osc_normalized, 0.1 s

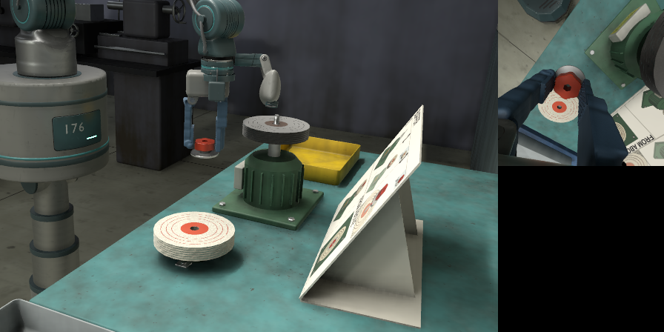R 650 -8 174, 1 0 -100, 75 67 1, 43. Camera 1328 -778 489, -57 75 -33, 78 62 5

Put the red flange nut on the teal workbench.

[0.009, -0.033, -0.155, 0.003, -0.004, -0.204, 0.25]
